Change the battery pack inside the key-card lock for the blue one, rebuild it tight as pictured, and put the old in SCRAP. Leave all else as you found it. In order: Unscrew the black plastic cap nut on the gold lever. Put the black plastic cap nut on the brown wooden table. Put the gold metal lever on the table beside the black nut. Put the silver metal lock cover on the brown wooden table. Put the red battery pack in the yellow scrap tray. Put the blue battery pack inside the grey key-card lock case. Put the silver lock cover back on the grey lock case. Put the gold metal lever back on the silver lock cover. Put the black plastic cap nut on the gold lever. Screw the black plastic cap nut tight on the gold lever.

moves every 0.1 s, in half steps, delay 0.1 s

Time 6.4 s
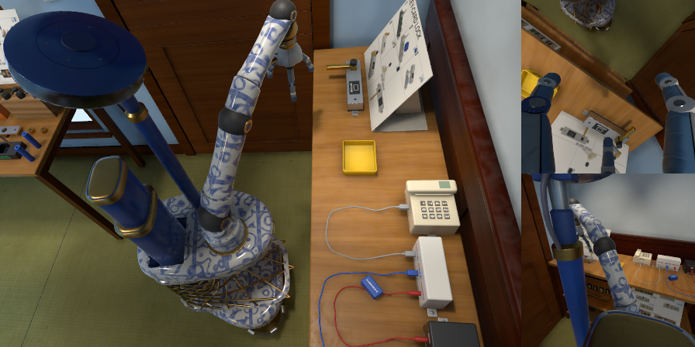C557 R496717477500600500494500600142t500418647i571541647m429541647e457693418

hold
R500496500
R500486500e500486500
R500474500e499470498
R500460500e500460500
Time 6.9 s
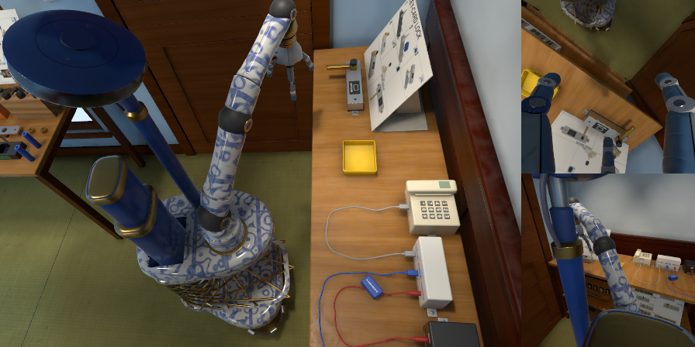C557 R496715477500600500494500600142t500418647i571541647m429541647e457691418

R500450500e503462505
R500444500e507466510
R500450500e504464507
R500458500e500458500
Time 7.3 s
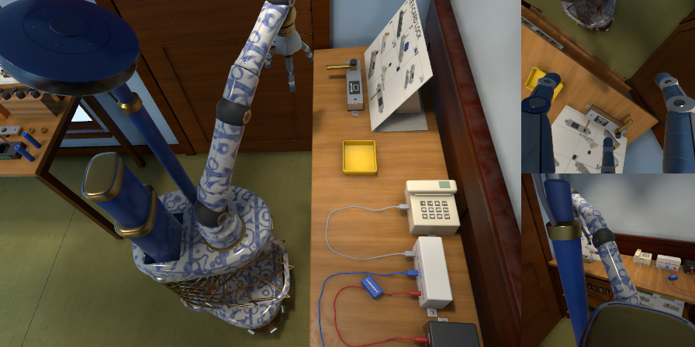C557 R496704477500600500494500600142t500418647i571541647m429541647e458683419

R499458498e499456498
R500456500e500458500
R500458500e500456500
R500458500e499456498
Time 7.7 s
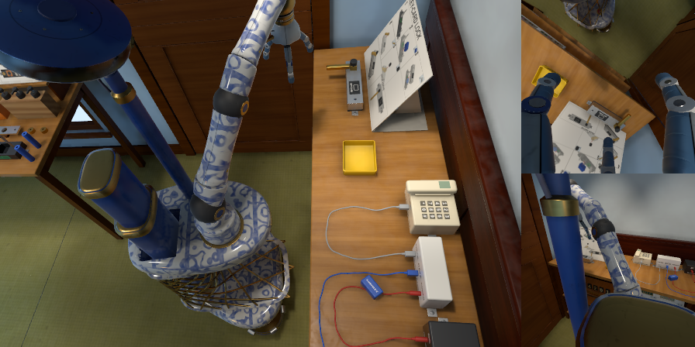C557 R496694477500600500494500600142t500418647i571541647m429541647e458674419

R500456500e500458500
R500456500e501458502
R500458500e499456498
R500458500e499454498
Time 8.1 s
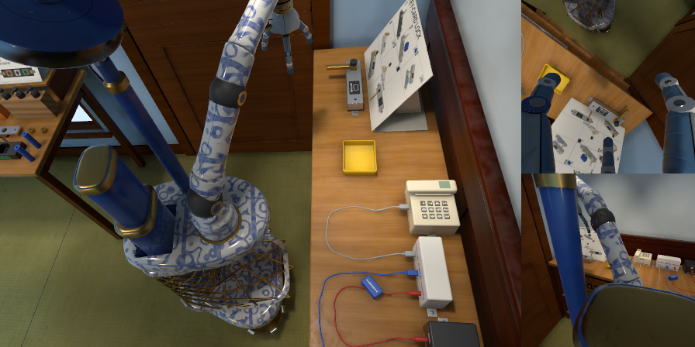C557 R496685477500600500494500600142t500418647i571541647m429541647e458665419

R500460500e497452495
R502468499e493448490
R501480497e494462492
Re498484497
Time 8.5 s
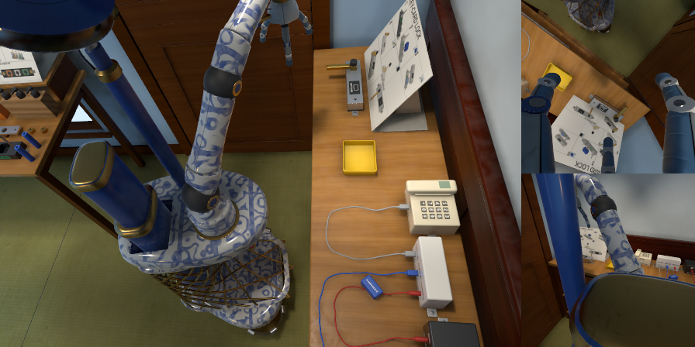C557 R496679477499600500494500600142t500418647i571541647m429541647e457655418

R500498500
hold
hold
R507506493500518500500
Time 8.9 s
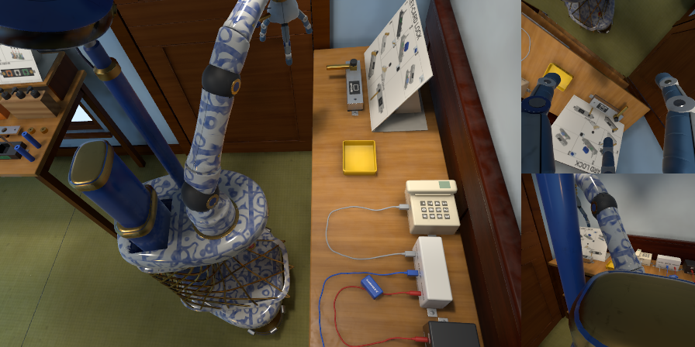C557 R496679477500600500494500600142t500418647i571541647m429541647e457655418

R517514486500538500500
R527522475500564500500
R537530468500586500500
R544538461502602499500
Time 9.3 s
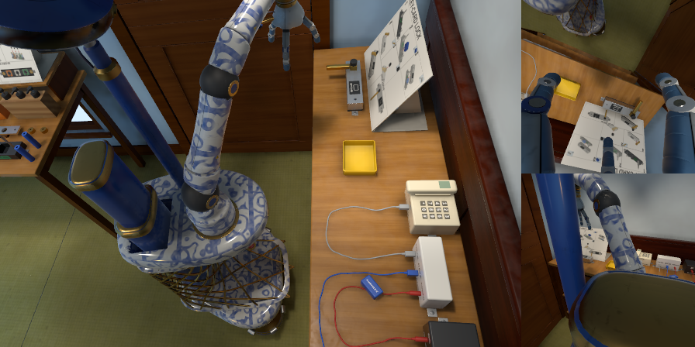C557 R501684473499600500537501593142t500418647i571541647m429541647e456652413

R548542456502612499500
R548540456500612500500
R544536461500606500500
R538532467499590498500
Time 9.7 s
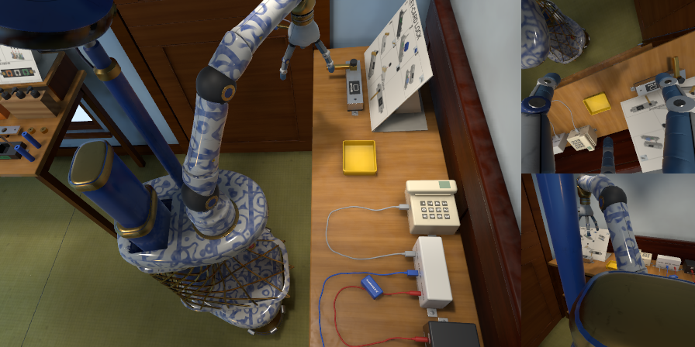C557 R512694463499600500596501530142t500418647i571541647m429541647e455650409

R531526470499574498500
R522520478499554498500
R516514487502536499500
R507506493502518499500
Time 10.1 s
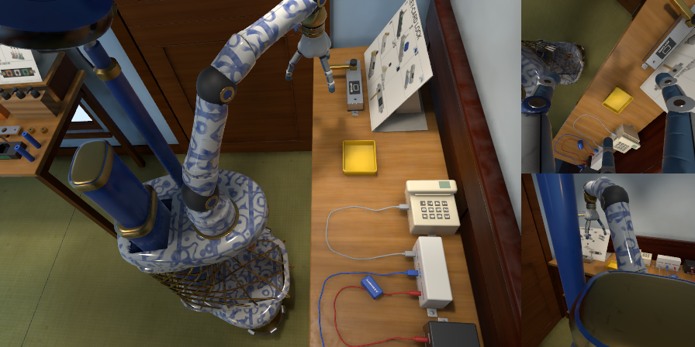C557 R516698459500600500600500494142t500418647i571541647m429541647e456649408

hold
hold
hold
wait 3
R502506506500516500500t500505500i495497500m505497500
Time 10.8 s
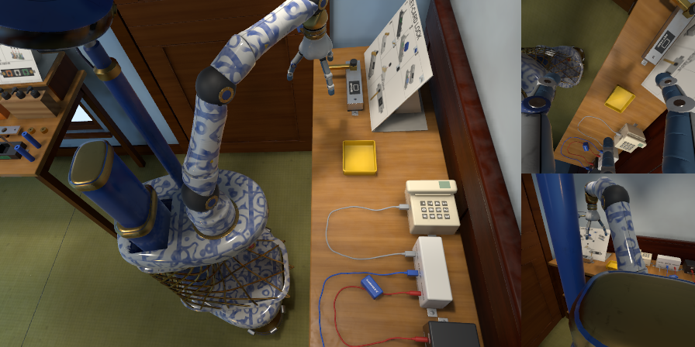C557 R516698459500600500600500493142t500418647i571541647m429541647e455649407

R504514517500536500500t500511500i491495500m509495500
R506526527500558500500t500512500i490494500m510494500
R507536536500578500500t500510500i491495500m509495500
R509542542500594500500t500507500i491495500m509495500
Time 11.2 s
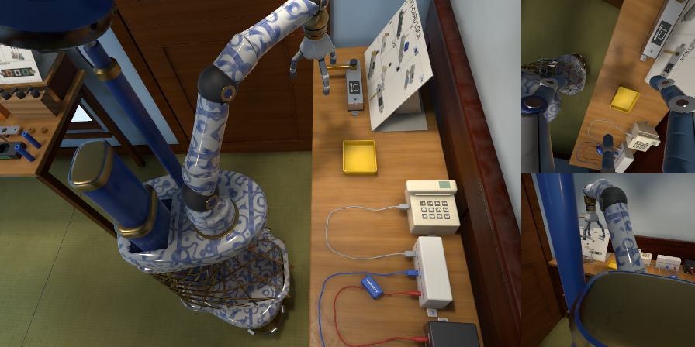C557 R518703464500600500589500455122t500431647i560535647m440535647e457652412

R511546545500604500500t500505500i491495500m509495500
R510548548502608499500t500505500i491495500m509495500
R510548548502608499500t500506500i491495500m509495500
R508546545501604497500t500507500i491494500m509494500
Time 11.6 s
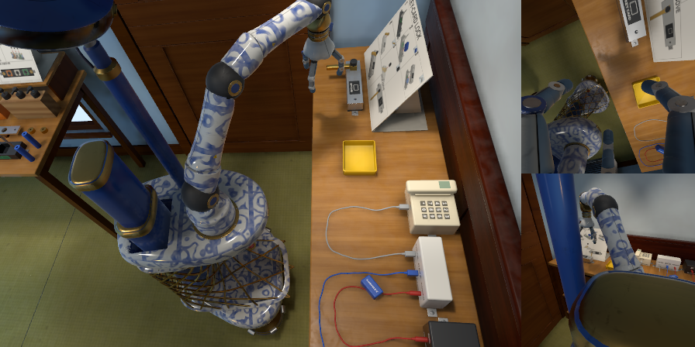C557 R520712473500600500541500409104t500437647i551529647m449529647e460659421

R509542542501596497500t500508500i491494500m509494500
R507534536502582499500t500508500i490494500m510494500
R507528529502566499500t500508500i490494500m510494500
R506522520502550499500t500508500i489494500m511494500
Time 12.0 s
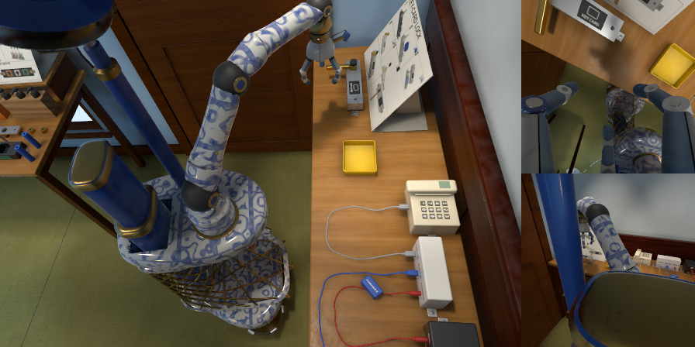C557 R521720481500600499477499403081t500446647i540523647m460523647e461665428

R502514513502534499500t500508500i489494500m511494500
R500506507500516500500t500511500i494497500m506497500
Rt500512500i495497500m505497500
Rt500513500i496498500m504498500
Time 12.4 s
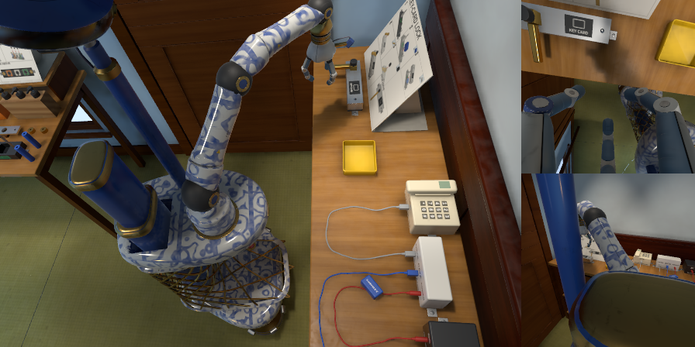C557 R522723484500600499457499410057t500458647i529517647m471517647e462667430

Rt500505499i493496498m507496498
Rt500517494i476486489m524486489
Rt500504500i500500499m500500499
Rt500511497i491495496m509495496 B501502499
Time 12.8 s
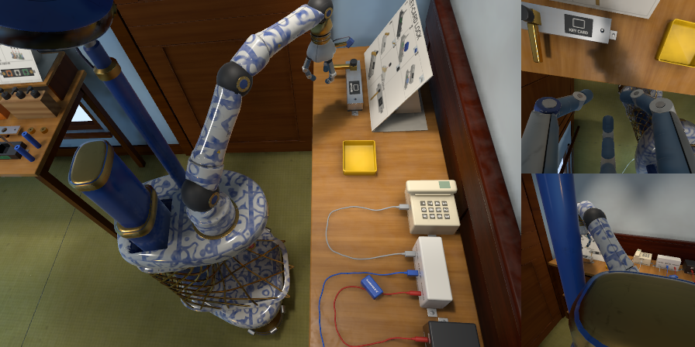C557 R522723484500600499457500410026t500473644i515509642m485509642e462667430

Rt500495503i512507505m488507505 B503509497
B506519495
B509529492
B512538489
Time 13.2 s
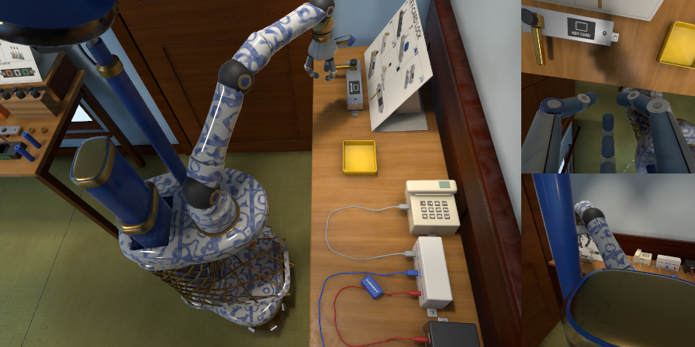C557 R525723490500600500456500410041t500470647i524514646m476514646e464667437

B515545487
B517551486
B518554485
B518556484
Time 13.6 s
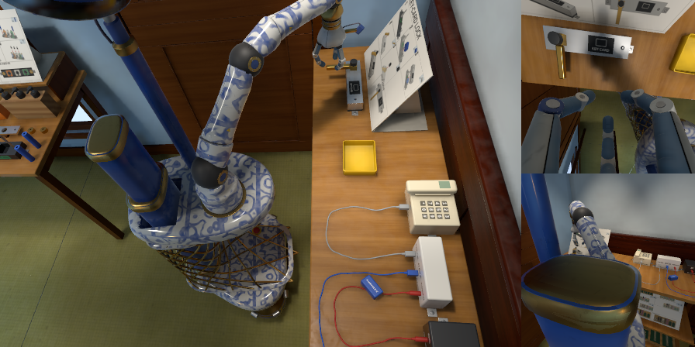C557 R536723506500600500452500412043t500470647i526515647m474515647e473667455

B518556484
B517554485
B516549486
B514543488
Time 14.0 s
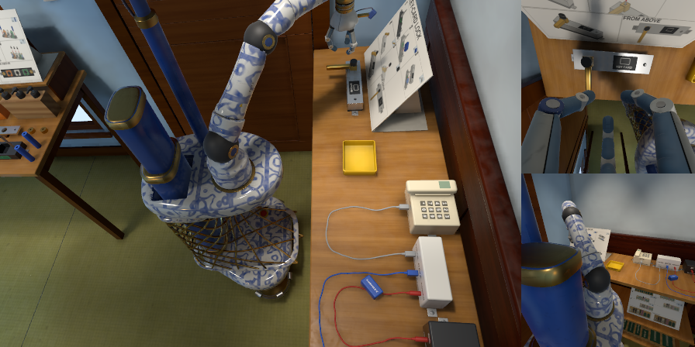C557 R546723522500600499449499414043t500470647i526515647m474515647e482667475

B512535490
B508526493
B505516496
hold
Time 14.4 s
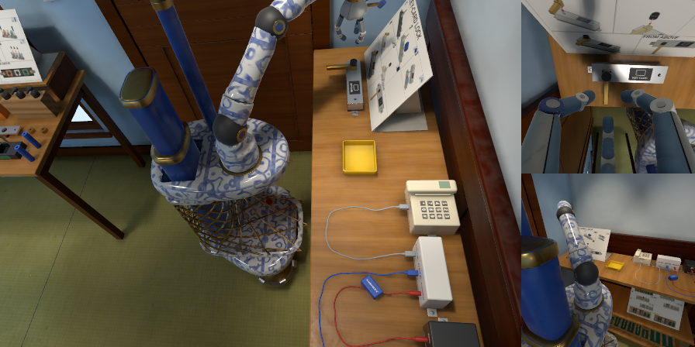C557 R553723532500600499447499415043t500470647i526515647m474515647e487667486

hold
hold
hold
hold
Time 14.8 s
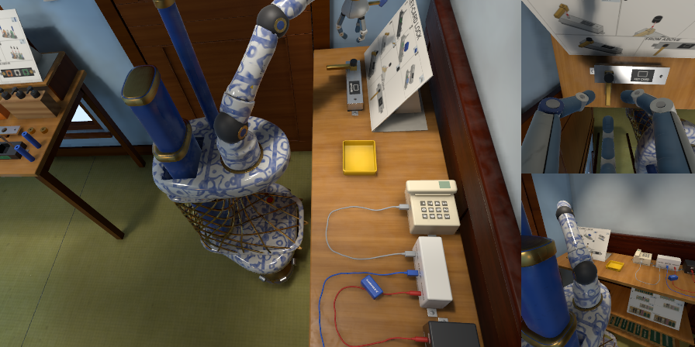C557 R554723532500600499446500416043t500470647i526515647m474515647e488667486

hold
R502518499500508500500
R502540499500518500500
R502564496500528500500
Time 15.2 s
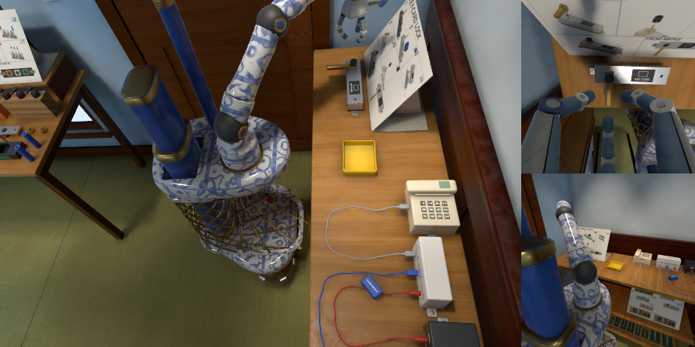C557 R554725532500600499443499418043t500470647i526515647m474515647e487667486

R502580496502534499500
R502584496502532499500
R502576499502524499500
R502562499500512500500
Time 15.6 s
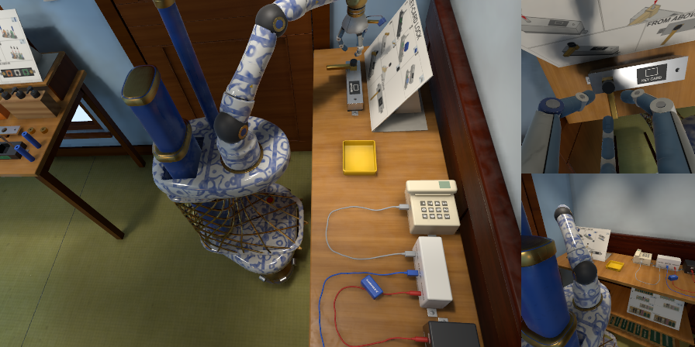C557 R554744532500600500425500434044t500470647i526515647m474515647e487669489

R501548497500504500500
R499534498
R500524500
R500512500
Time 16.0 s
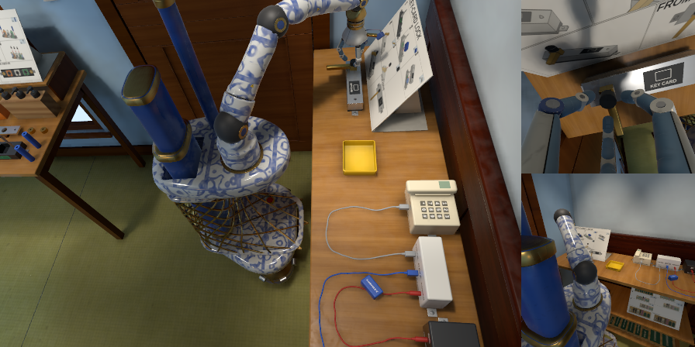C557 R555752531500600500424500435044t500470647i526515647m474515647e487671490

R500504500
hold
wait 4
R502500499t500506500i496498500m504498500
R506502498
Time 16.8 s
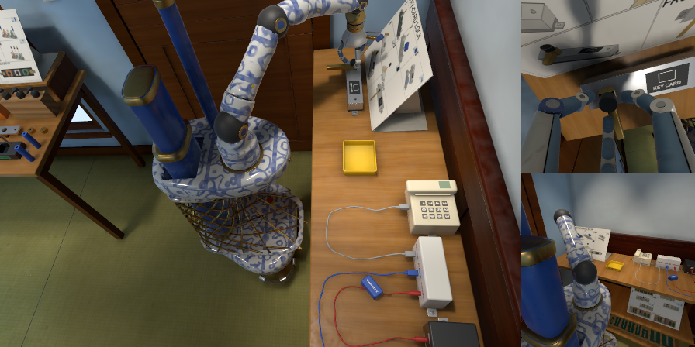C557 R555752531500600500424500435043t500470647i526515647m474515647e487671490

Rt500506500i496498500m504497500
Rt500506500i496497500m504497500
Rt500506500i496497500m504497500
Rt500506500i496497500m505498500
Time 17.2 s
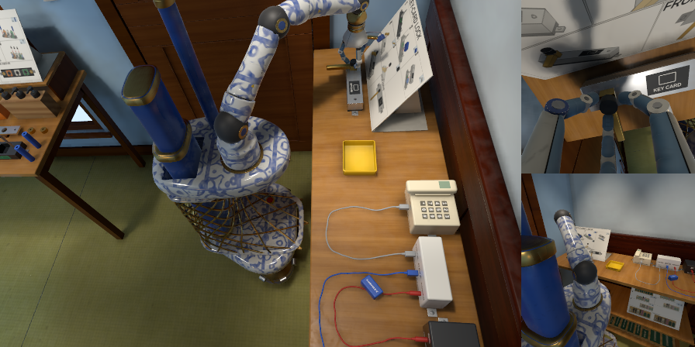C557 R555753531500600500424500435031t500478647i521512647m479512647e488671490

Rt500506500i495498500m505498500
Rt500501500i495498500m501500500
Rt500505497i494497497m506497497
R499500498500496500500t500513494i486492492m515491492
R500500500500476500500t500516492i483490490m518489490
